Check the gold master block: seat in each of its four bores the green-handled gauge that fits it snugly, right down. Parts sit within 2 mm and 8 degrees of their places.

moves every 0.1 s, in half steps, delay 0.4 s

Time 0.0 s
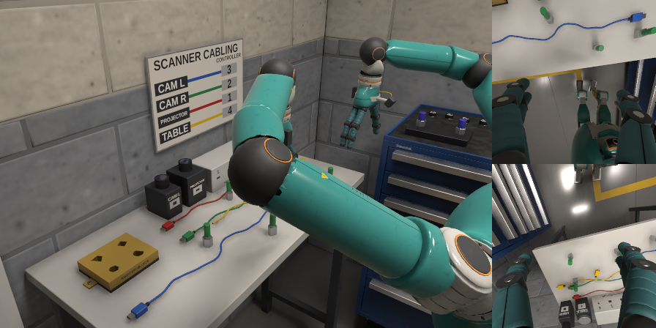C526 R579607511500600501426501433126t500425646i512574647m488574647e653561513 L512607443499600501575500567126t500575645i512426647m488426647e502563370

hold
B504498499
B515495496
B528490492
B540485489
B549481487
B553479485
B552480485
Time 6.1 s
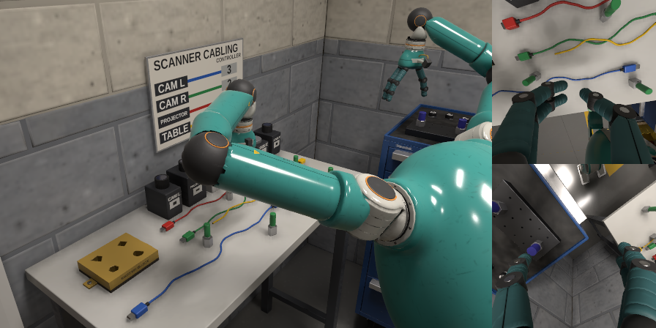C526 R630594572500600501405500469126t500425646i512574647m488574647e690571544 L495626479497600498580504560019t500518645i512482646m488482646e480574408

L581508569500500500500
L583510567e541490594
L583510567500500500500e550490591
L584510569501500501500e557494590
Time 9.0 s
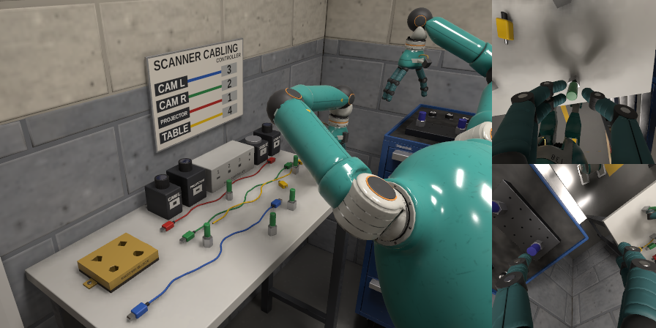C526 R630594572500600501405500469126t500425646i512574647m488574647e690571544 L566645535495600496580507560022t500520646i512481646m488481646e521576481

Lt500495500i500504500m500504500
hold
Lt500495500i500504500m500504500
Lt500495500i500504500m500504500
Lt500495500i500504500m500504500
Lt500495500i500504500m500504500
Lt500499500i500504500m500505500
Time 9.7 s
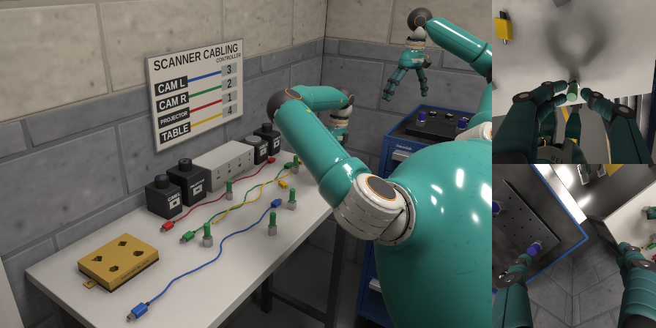C526 R630594572500600501405500469126t500425646i512574647m488574647e690571544 L565645535495600496580506560017t500517646i512483646m488483646e521576481

Li500505500m500499500
Lt500496498i500501499m500502499
Lt500491496i500503498m500504498
Lt500488495i500505497m500507497
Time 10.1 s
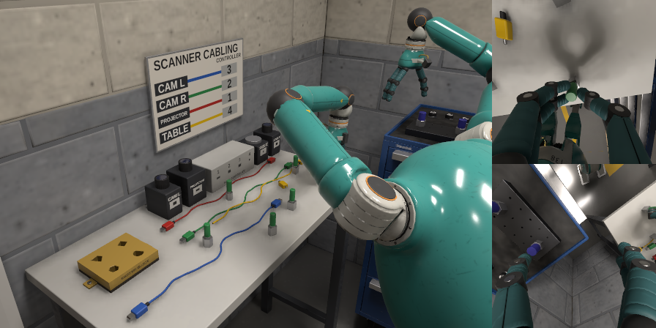C526 R630594572500600501405500469126t500425646i512574647m488574647e690571544 L566645535495600496580506560008t500512646i512487646m488486647e521576481

Lt500491497i500505498m500506498
Lt500493498m500507498
hold
Lm500507497
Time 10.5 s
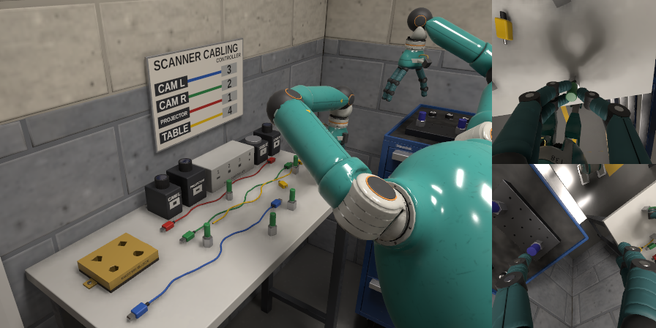C526 R630594572500600501405500469126t500425646i512574647m488574647e690571544 L565645535495600496580506560007t500512645i512488646m488487647e521576481

hold
hold
L500490500
L500478500
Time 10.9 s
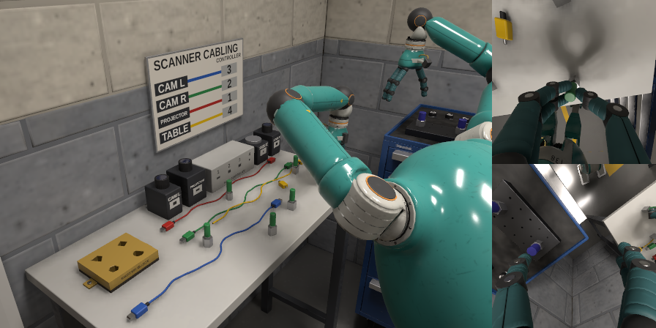C526 R630594572500600501405500469126t500425646i512574647m488574647e690571544 L565645535495600496580506560005t500510645i512489646m488487647e521576481

L500462500
L499450499
L500456500t500492496m500508497
L501472499t500491496i500505498
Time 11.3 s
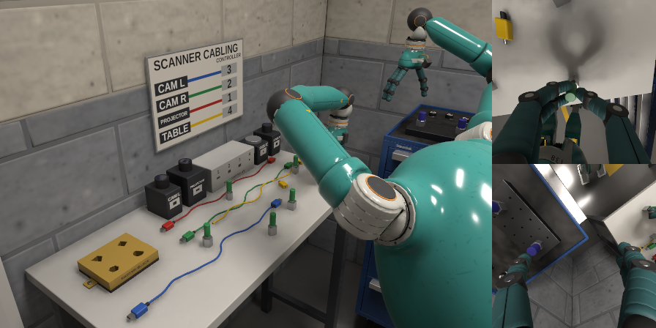C526 R630594572500600501405500469126t500425646i512574647m488574647e690571544 L565645535495600496580506560005t500510646i512489646m488487646e521576481

L501488499t500490495i500506498m500509497
L500496500
hold
Lm500510496
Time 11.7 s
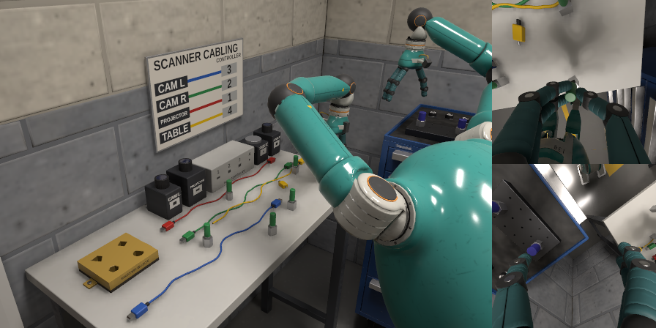C526 R630594572500600501405500469126t500425646i512574647m488574647e690571544 L565636535495600496580506560005t500510646i512489646m488487646e521572480

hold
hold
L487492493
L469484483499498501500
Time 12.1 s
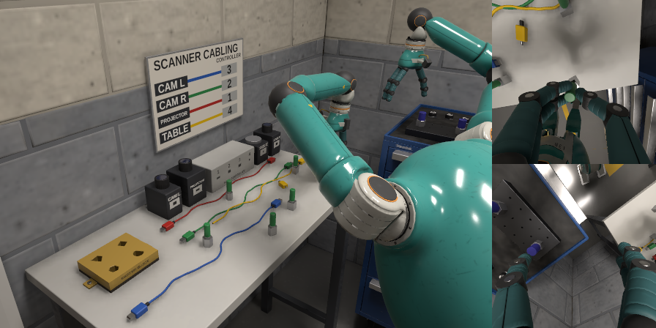C526 R630594572500600501405500469126t500425646i512574647m488574647e690571544 L565634535495600496580506560004t500510645i512489646m488487647e522571479

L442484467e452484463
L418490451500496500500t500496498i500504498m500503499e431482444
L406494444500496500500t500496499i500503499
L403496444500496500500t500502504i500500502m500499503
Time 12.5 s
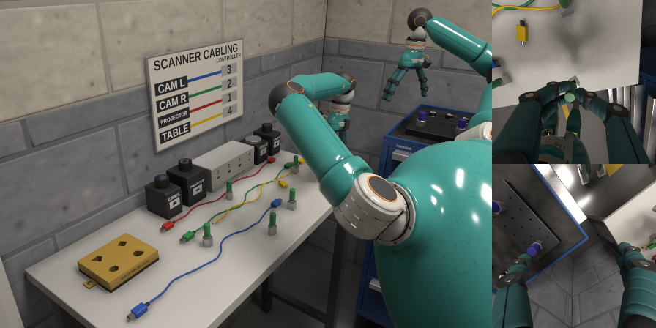C526 R630594572500600501405500469126t500425646i512574647m488574647e690571544 L564634535495600496580507560004t500509645i512490646m488487646e521571479

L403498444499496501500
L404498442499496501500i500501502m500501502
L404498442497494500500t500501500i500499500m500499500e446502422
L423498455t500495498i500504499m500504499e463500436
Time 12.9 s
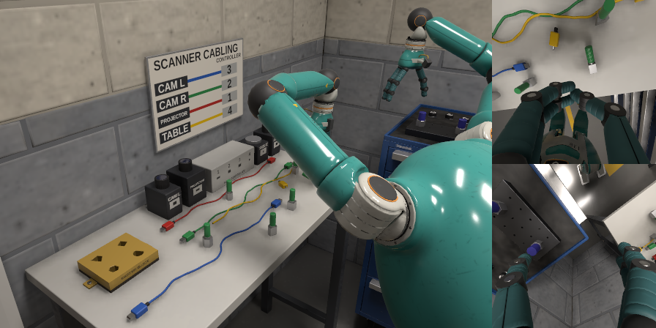C526 R630594572500600501405500469126t500425646i512574647m488574647e690571544 L548631525494600496578507562000t500503642i512494644m488494644e507568467

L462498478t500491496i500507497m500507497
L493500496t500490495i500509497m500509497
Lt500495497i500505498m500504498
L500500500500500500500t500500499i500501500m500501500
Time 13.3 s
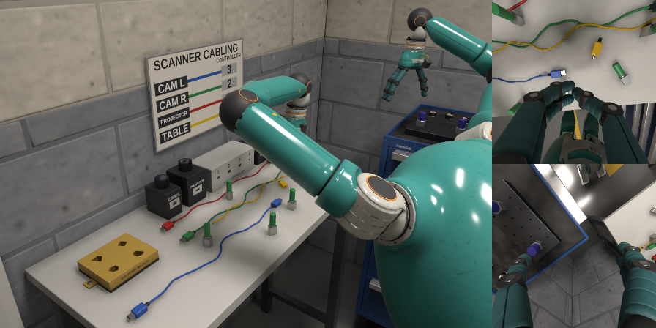C526 R630594572500600500405500469126t500425646i512574647m488574647e690571544 L527631512495600495576507565000t500505646i512493647m488493647e492569450

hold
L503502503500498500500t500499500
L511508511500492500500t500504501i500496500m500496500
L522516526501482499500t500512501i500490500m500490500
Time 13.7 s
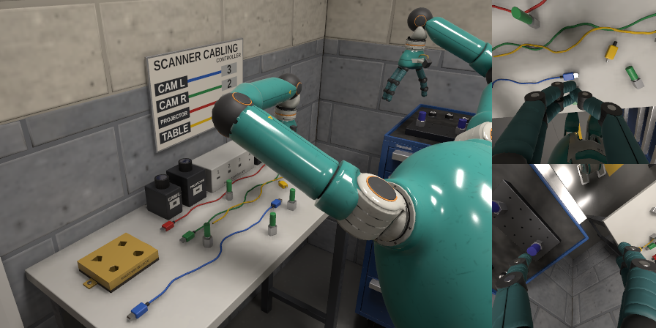C526 R630594572500600501405500469126t500425646i512574647m488574647e690571544 L522630509494600495576508565000t500502644i512495646m488495646e490569446

L539526543501468499500t500516500i500487500m500487500
L553534554501458499500t500513500
L559536560503452500500
L560538564504450499500
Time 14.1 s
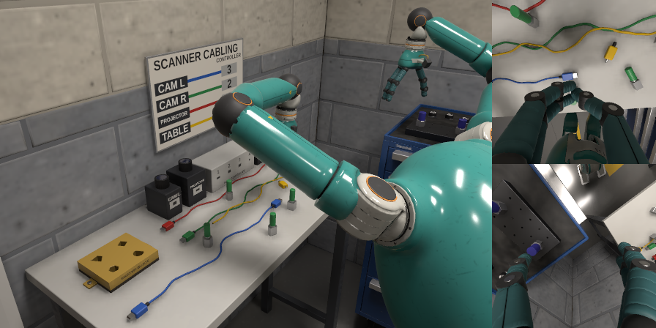C526 R630594572500600501405500469126t500425646i512574647m488574647e690571544 L523631510495600495574507567000t500504645i512494646m488494646e491569447

L559538563504452499500e550510560
L552534553503458500500i500499500
L541524539503468500500
L524516524503482500500
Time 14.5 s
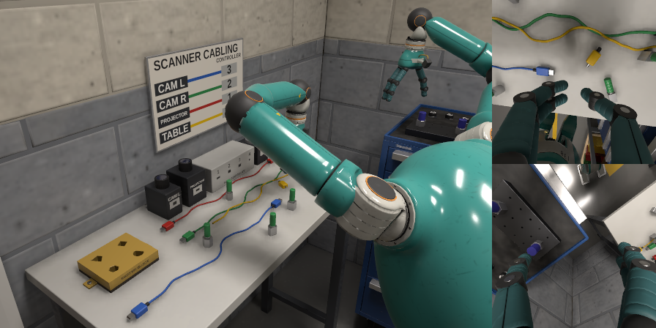C526 R630594572500600501405500469126t500425646i512574647m488574647e690571544 L533638521497600495551506586020t500520645i512482646m488482646e498571460

L508506511503492500500
hold
hold
hold
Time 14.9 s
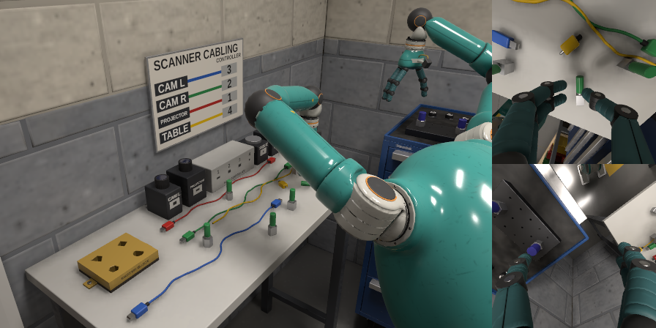C526 R630594572500600500405500469126t500425646i512574647m488574647e690571544 L545645533499600496521504598022t500520645i512481646m488481646e508574472

hold
hold
hold
L501512499
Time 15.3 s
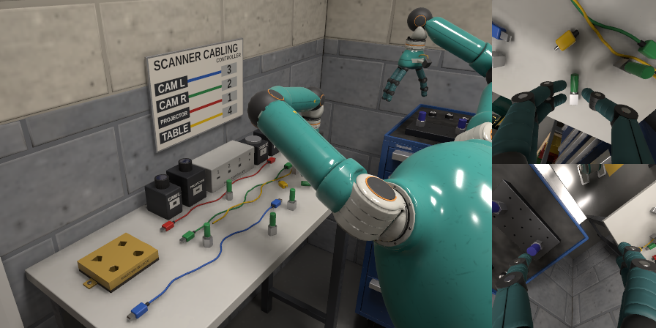C526 R630594572500600501405500469126t500425646i512574647m488574647e690571544 L546646535499600497518503598022t500520645i512481646m488481646e509575473

L503526500500498500500
L503536500
L500538500500498500500
L500530500500498500500
L500520500500498500500
L500512500
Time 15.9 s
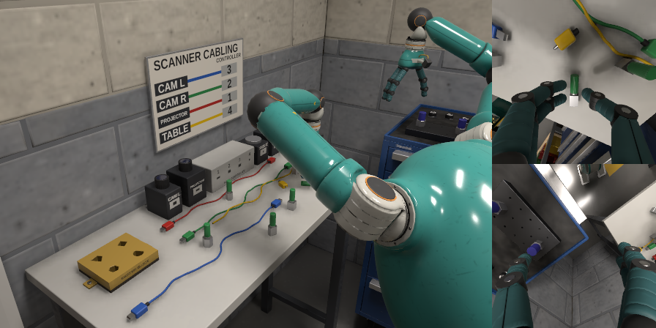C526 R630594572500600501405500469126t500425646i512574647m488574647e690571544 L546649535499600497517503598022t500520645i512481646m488481646e509576473

L500510500
L500506500
hold
L500502500
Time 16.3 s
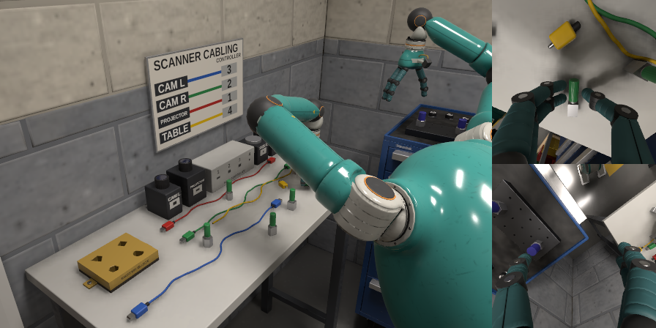C526 R630594572500600501405500469126t500425646i512574647m488574647e690571544 L546655535499600497516503599022t500520645i512481646m488481646e508579474

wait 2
Lt500496500i500505500m500505500
L500500500
hold
Lt500496500i500505500m500505500
Lt500496500i500505500m500502500
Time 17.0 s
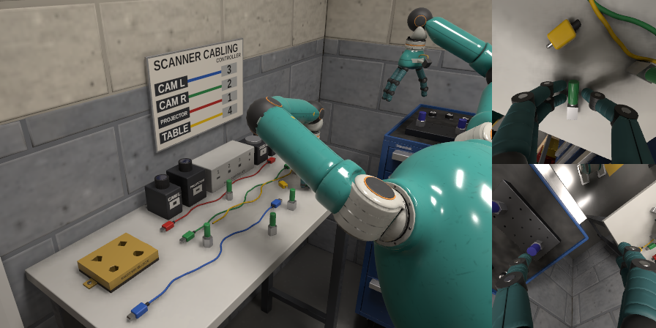C526 R630594572500600501405500469126t500425646i512574647m488574647e690571544 L546656535499600497516503599022t500520645i512481646m488481646e508580475

Lt500501500i500502500m500499500
Lt500495498i500504498m500504498
Lt500490495i500508496m500509496
Lt500485493i500511495m500512495
Lt500486494i500510496m500511496
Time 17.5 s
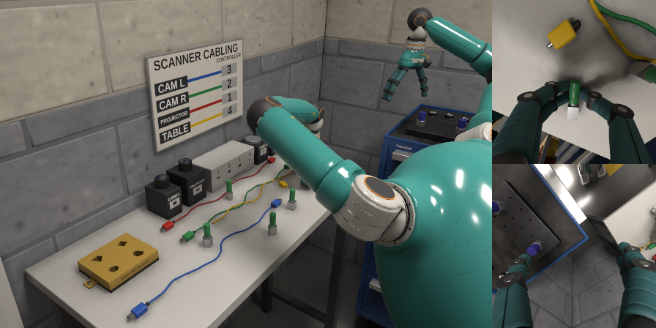C526 R630594572500600501405500469126t500425646i512574647m488574647e690571544 L546656535499600497516503599013t500516646i512487647m488486647e508580475

hold
hold
L500490500
L500478500
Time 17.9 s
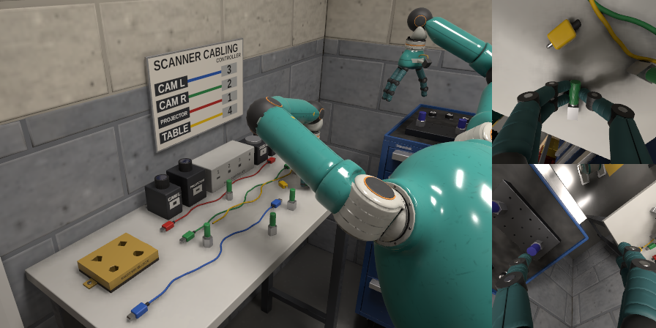C526 R630594572500600501405500469126t500425646i512574647m488574647e690571544 L546656535499600497516503599010t500515644i512488646m488487646e508580475

L500456500
L500438500
L500442500
L501458499
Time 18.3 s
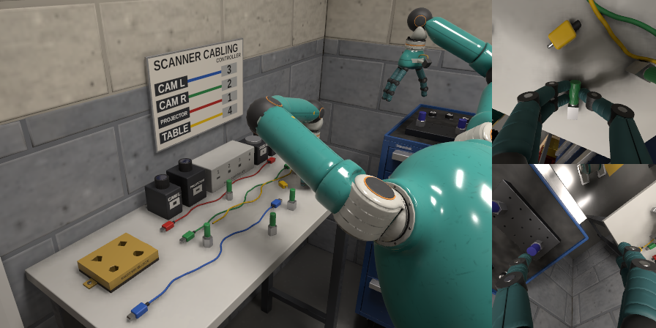C526 R630594572500600501405500469126t500425646i512574647m488574647e690571544 L546655535499600497516503599010t500515644i512488646m488487646e508579474

L501478499
hold
hold
hold
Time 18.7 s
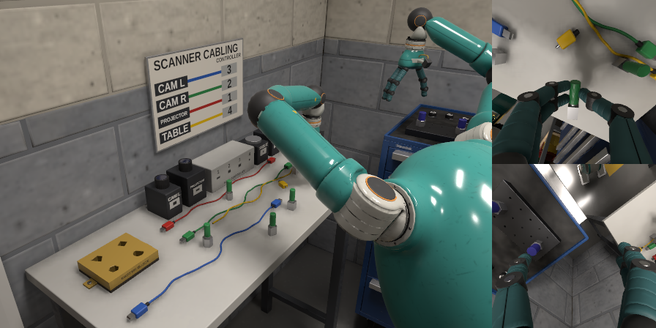C526 R630594572500600501405500469126t500425646i512574647m488574647e690571544 L546644535499600498516503599010t500515644i512488646m488487646e509574473

L492492489500488503500
L483482474500472508500
L478472460500454514500e496456470
L472468452498440518500e502448467
L469464449497434520500
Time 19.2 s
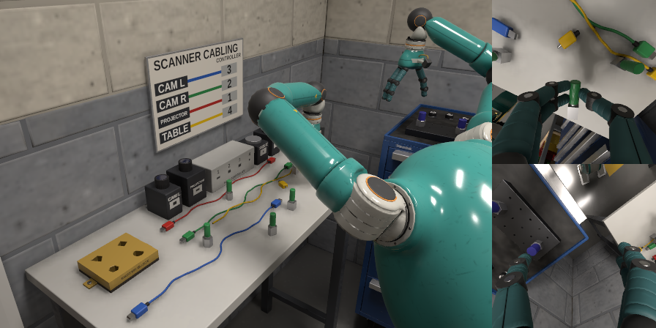C526 R630594572500600501405500469126t500425646i512574647m488574647e690571544 L546642535499600497516503599010t500515644i512488646m488487646e509573472

L469466449491432520500
L469466449490430518500
L469470449489432517500
L468472447486432517500
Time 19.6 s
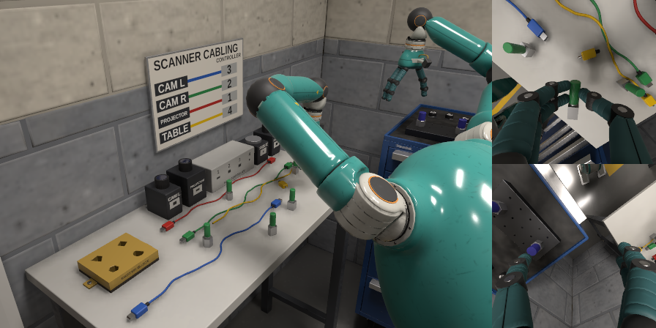C526 R630594572500600501405500469126t500425646i512574647m488574647e690571544 L541636527491599496483503598010t500515644i512488646m488487646e508565466

L467472449483432514500e504478482
L467474449481432513500
L465476447480432511500
L464478446479432507500
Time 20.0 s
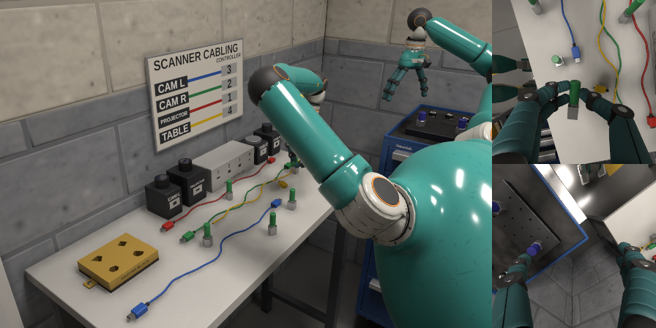C526 R630594572500600500405500469126t500425646i512574647m488574647e690571544 L534629515483597482435503576010t500515644i512488646m488487646e509557461

L461480446479432504500
L460482444479434501500
L460484444479434498500
L460488442479432496500
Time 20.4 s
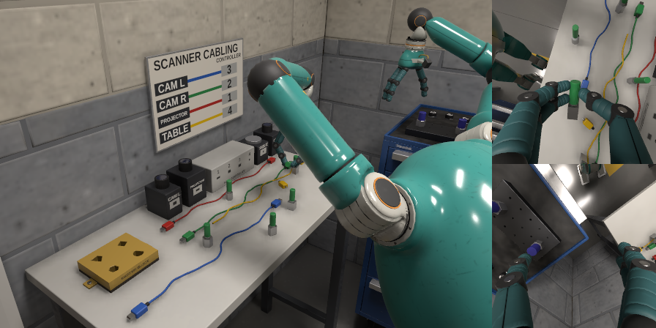C526 R630594572500600501405500469126t500425646i512574647m488574647e690571544 L527623502489591461405502532010t500515644i512488646m488487646e508554456

L460490442480432494500e448522436
L458492440480432491500e440536424
L457494439482432487500e443540413
L457496436483432486500e453536403
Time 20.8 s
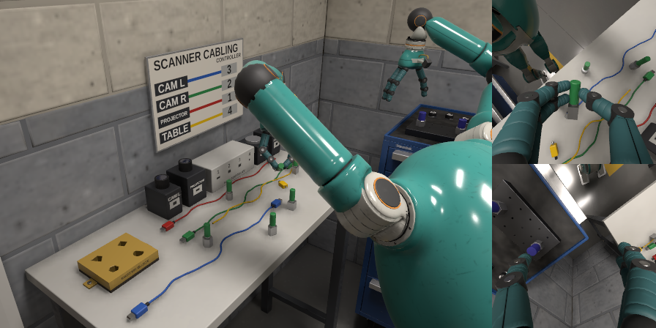C526 R630594572500600501405500469126t500425646i512574647m488574647e690571544 L518619489512584447402502480010t500515644i512488646m488487646e501555448

L460500436486434486500e459542392
L460502436489432483500e467546384
L460504436490432482500e479552378
L458506434492434480500e490560373
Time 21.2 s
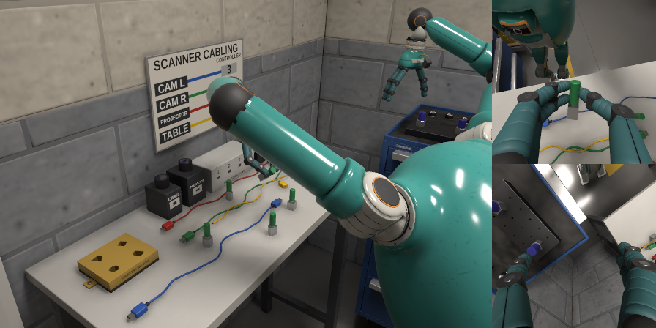C526 R630594572500600500405500469126t500425646i512574647m488574647e690571544 L510617476546574451426502433010t500515644i512488646m488487646e489561431

L460510433496434479500e504566367
L463512433499432479500
L464514435500432480500
L465516433503434480500
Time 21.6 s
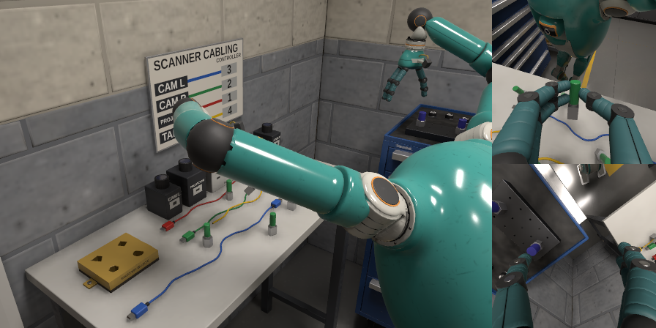C526 R630594572500600501405500469126t500425646i512574647m488574647e690571544 L502617463575563478471501404010t500515644i512488646m488487646e482572405

L465518433507434479500e569544385
L467518435510432482500e583518396
L468520436511432483500e593498409
L471522439514432486500e597482425
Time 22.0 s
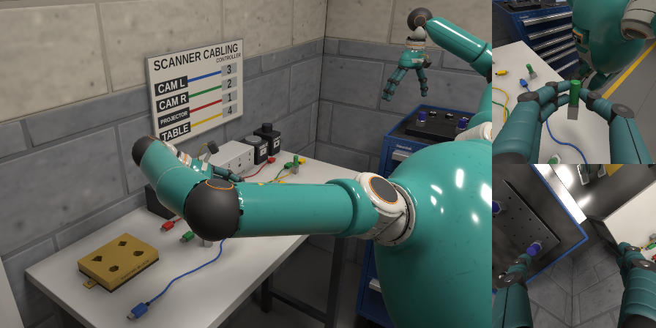C526 R630594572500600501405500469126t500425646i512574647m488574647e690571544 L494619449585549520523500403010t500515644i512488646m488487646e486586376

L471524442516434487500e591476442
L475524449514442489500e580474458
L479520459513452493500e557458481
L481520463513454496500e535428507
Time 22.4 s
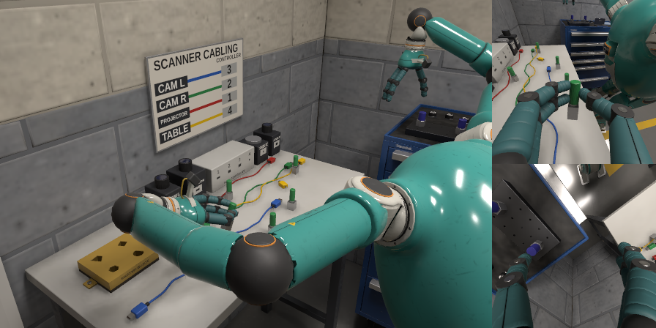C526 R630594572500600500405500469126t500425646i512574647m488574647e690571544 L486623436569534564568499427010t500515644i512488646m488487646e504592352

L479524459516450496500e517414526
L476526456517444497500e508432528
L476526456514450500500e504462518
L481520463511462500500e500486508
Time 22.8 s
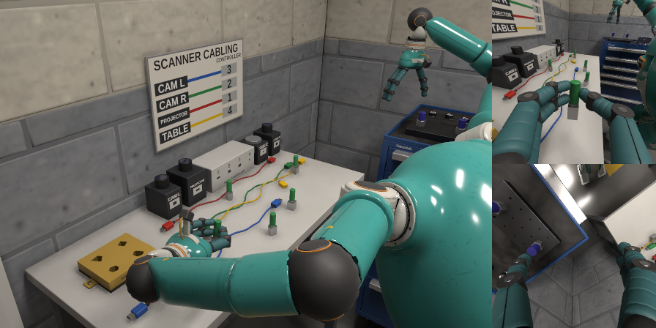C526 R630594572500600501405500469126t500425646i512574647m488574647e690571544 L480628425535521591593499464010t500515644i512488646m488487646e521585343

L488512479507478499500e497496503
L496506493e499500501
hold
hold
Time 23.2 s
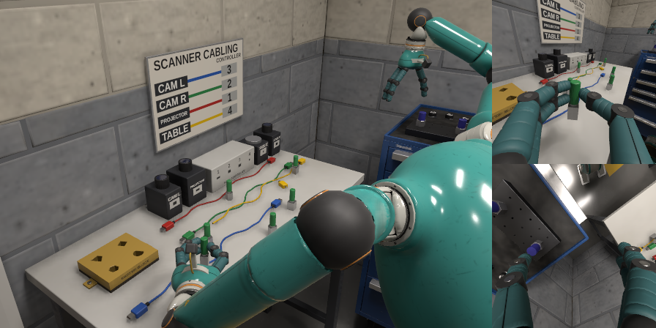C526 R630594572500600501405500469126t500425646i512574647m488574647e690571544 L474633415498510599600499502010t500515644i512488646m488487646e523571348

hold
hold
L500510500e487502504
L500524500e473506510
